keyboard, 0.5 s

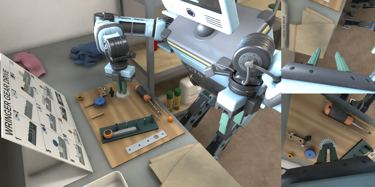R -102 580 728, 0 100 1, 92 0 -38, 10. L 220 439 394, 0 100 0, 83 0 56, 48. Base. Camera 1466, -3 64 77, 100 4 0

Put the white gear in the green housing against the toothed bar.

R> d18 r20 s116 q2 x10
